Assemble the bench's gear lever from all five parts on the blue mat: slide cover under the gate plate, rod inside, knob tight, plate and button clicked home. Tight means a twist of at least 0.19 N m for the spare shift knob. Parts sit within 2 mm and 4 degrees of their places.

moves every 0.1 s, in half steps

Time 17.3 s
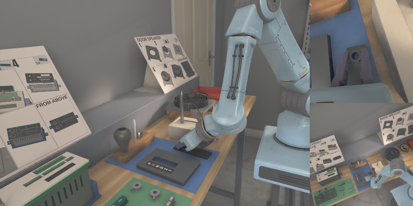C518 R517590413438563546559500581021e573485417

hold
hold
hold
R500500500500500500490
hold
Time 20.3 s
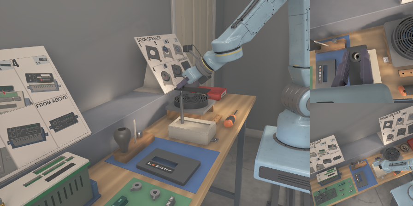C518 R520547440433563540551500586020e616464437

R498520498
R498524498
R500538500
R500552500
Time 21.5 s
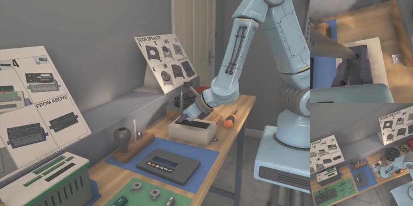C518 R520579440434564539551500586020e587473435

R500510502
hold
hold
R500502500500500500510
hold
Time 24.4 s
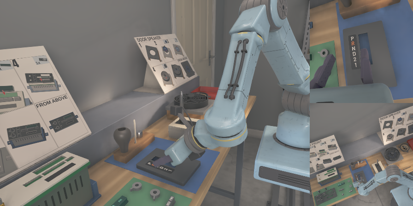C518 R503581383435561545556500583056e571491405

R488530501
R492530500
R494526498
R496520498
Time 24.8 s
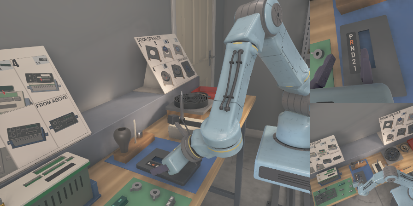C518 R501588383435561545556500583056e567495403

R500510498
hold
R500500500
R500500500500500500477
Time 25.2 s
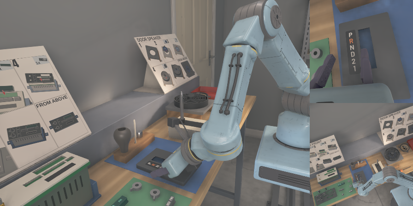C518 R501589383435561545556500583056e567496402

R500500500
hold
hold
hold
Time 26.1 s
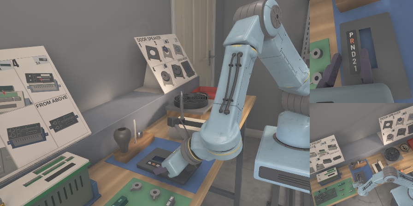C518 R501588383435561545556500583041e567495403

R507442514500498500500
R515428529
R522418541500498500500
R524414545500498500500
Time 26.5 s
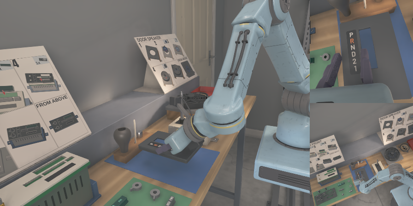C518 R504573388434561544555500584041e576485410

R526412549500498500500
R526412549500496500500
R528414549
R529418553500498500500
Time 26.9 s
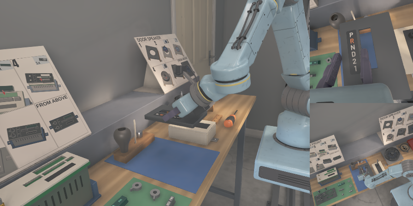C518 R510554399433561542553500585041e592473421

R533432566500498500500
R538452578
R542472586
R544490588
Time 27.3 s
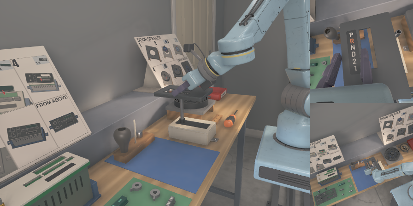C518 R518543416432561541552500586041e609466431

R542506584
R535518572
R518540541
R507562514
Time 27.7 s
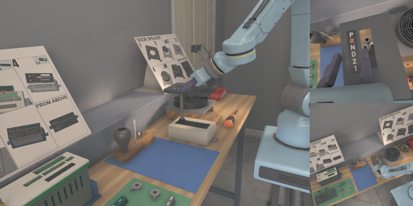C518 R525547430432561541552500586041e617464435

R502580498
R502588496
R502590496500498500500
R502582498
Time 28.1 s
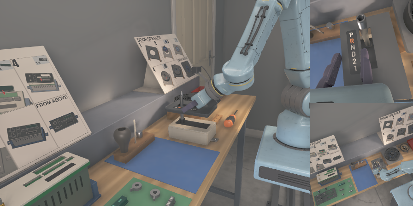C518 R526566430432561541552500586041e601468432

R502558498
R502536498
R502518500
hold
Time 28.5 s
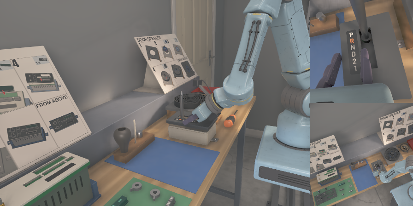C518 R526575430432561541551500586041e592471430

hold
hold
R500508500
R500516500
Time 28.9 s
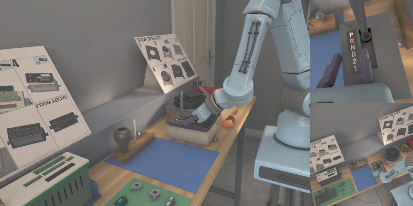C518 R526576430432561541551500586041e592472430

R500520500
R500520500
R502520500502502500500
R500516500502502498500
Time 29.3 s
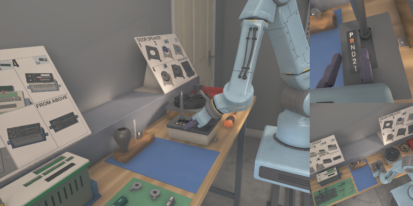C518 R526579430432560542552500585041e587474428

R500516500
R500514502
R500508502
R500502502498500498500
R500498502
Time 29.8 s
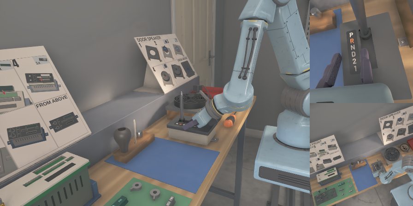C518 R526579430432561541552500585041e587474428

R500496502
R500494500
hold
hold
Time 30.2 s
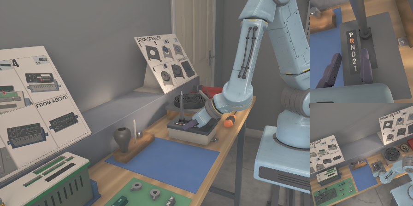C518 R526579430433562541552500585041e588474429

R500494502500500500511
hold
hold
hold
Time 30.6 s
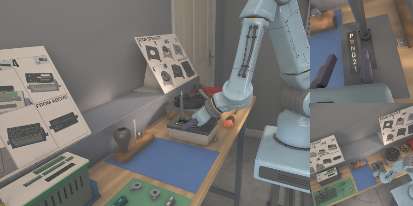C518 R526578430433561541552500585052e589473429

R502494500
R502480502
R492466490500500500464
R475462469
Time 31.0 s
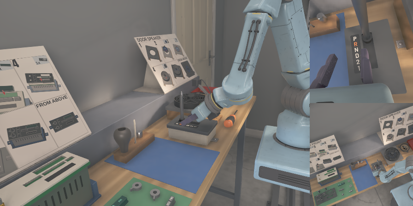C518 R525573428433561541552500585048e593471430

R456466450
R443472439
R433478441502500502500
R424484450504498506500
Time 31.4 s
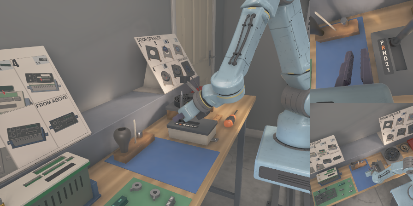C518 R512567416432560541552500586016e590473426

R414490466504498510500
R407496481503498512500
R408500490505496512500
R418500494506496510500
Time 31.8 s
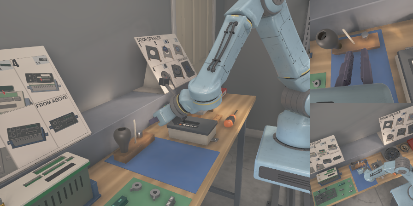C518 R492567411427553542550501586016e578480422

R436500497504498510500
R458502500502498508500
R478500501
hold
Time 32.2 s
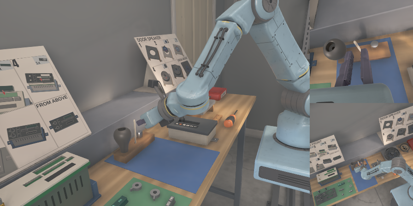C518 R484567411424550542549502587016e572484420

R498500500
hold
hold
R492504504
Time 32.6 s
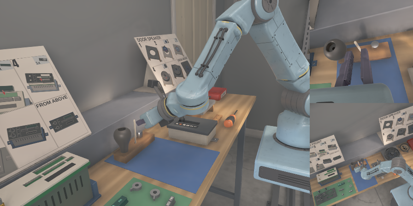C518 R484567411424550542549502587016e572484420

R482510509e482512509
R471516513
R467518514
R472512509
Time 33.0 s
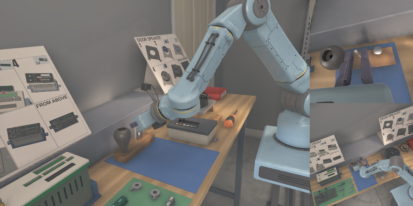C518 R478570414424550542549502587016e568488422

R482508505
R492502502
hold
hold
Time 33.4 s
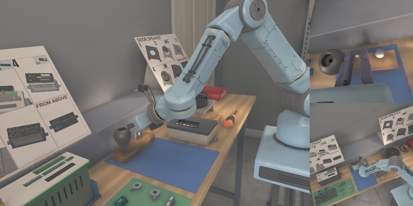C518 R476571414424550542549502587016e566489422

R500500500500500500484
hold
hold
hold
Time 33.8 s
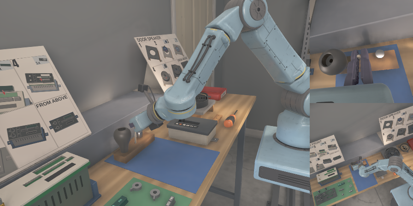C518 R476571414424550542549502587004e566489422

hold
hold
hold
hold
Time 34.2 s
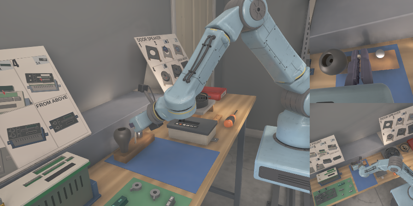C518 R476571414424550542549503587004e566489422

R502486502
R504466502
R508448504
R516436509
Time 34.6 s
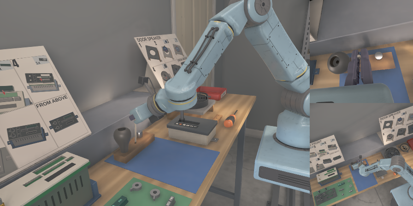C518 R477563415424550542549502587004e569486423

R529426517502502498500
R539418522500502498500
R545416526500502496500
R545416528500502496500
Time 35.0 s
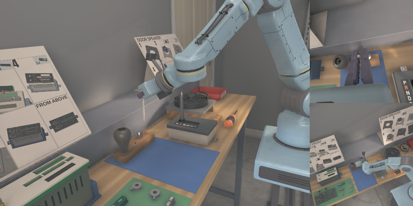C518 R485545420425551543550501586004e583476428

R547414526500502496500
R549416528498504498500
R552426533498504498500
R560442537
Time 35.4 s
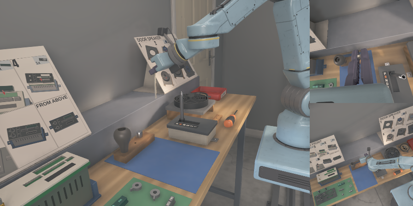C518 R497528426427552544552501586004e600468433

R570462543
R576484546
R572500542500502498500
R566506539
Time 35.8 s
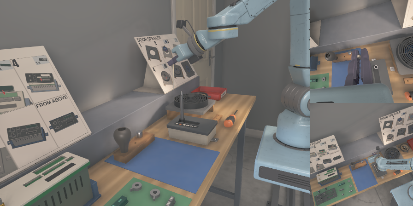C518 R513525436427553544552500585004e618464436

R547506528
R529506519500500500500
R512504509
hold
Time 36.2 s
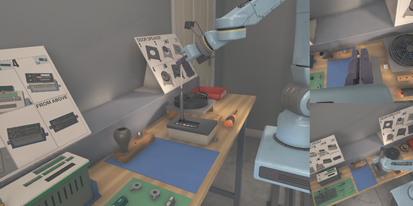C518 R518526439427553544552500585004e625463438

hold
R500500498
hold
hold
R500498498
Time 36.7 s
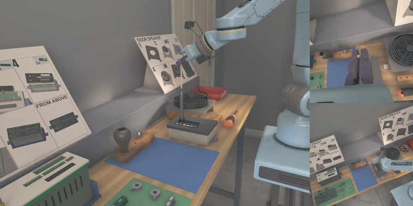C518 R518526439428553544552500585004e625463438

hold
hold
hold
R498510500
R498518498500500498500
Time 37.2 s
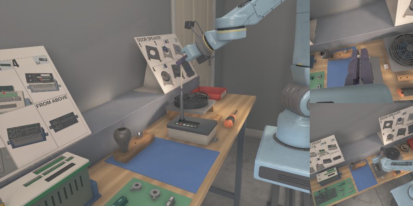C518 R518526439427553544552500585004e625463437

R498522498
R500524498
R500538500
R498550500
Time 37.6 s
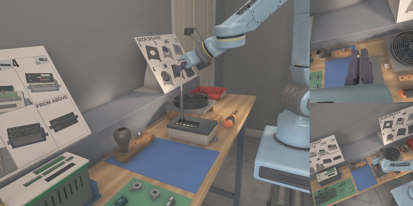C518 R518533439428553544552500585004e621463437

R498560500
R500560500
R500548500
R500532500
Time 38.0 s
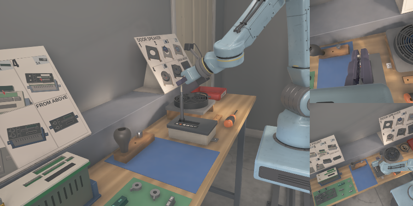C518 R518545439428553544552500585004e613465436

R500514500
hold
R500502500
hold
R500502500500500500514
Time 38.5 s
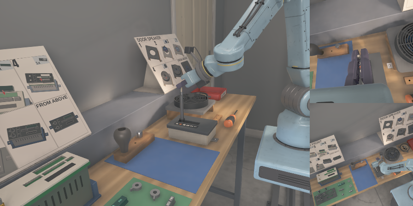C518 R518546439428553544552500585004e612465436

hold
hold
hold
R500496498
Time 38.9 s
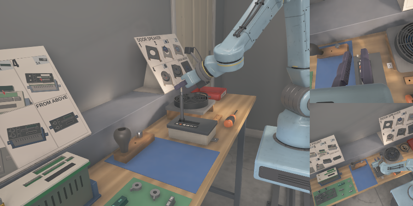C518 R518547439428553544552500585020e612465436

R504482498
R508466496498500500540
R500460490494502494540
R483464481491502486540
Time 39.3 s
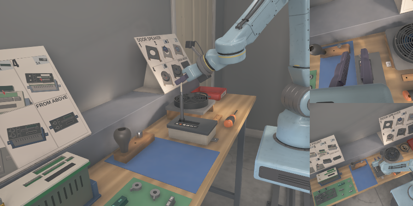C518 R519541438430556544553500585029e616464437

R461482470485500477540
R448500457479500473531
R446514463479502471500
R446514465479502471500
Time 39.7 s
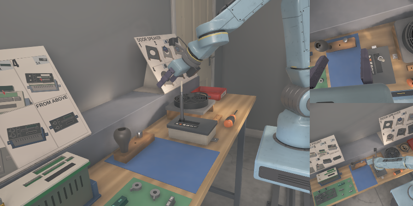C518 R509540431442573536554501584072e607466436

R448514463479502471500
R448514465479504471500
R446514463479502471500
R446518463479502471500
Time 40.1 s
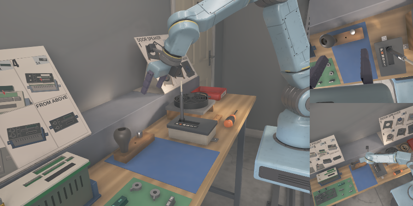C518 R497542422461589525556501583072e590472437

R446524463479502471500
R446534463479502471500
R444548463479504471500
R446560461481504473500
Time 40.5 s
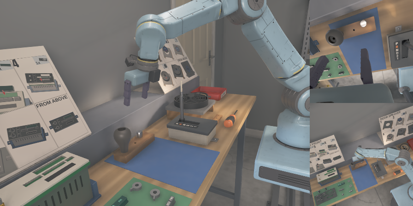C518 R485550414483598511558501581072e569485437

R452564462483502477500
R458564468487500481500
R469548478491500486500
R481530485494502492500
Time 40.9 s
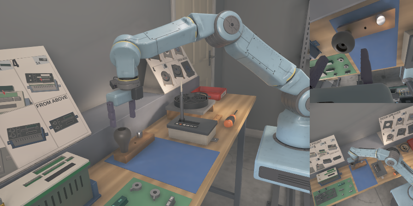C518 R476563407499600501559500581072e553501434

R492512494
R498504498498500500500
hold
hold
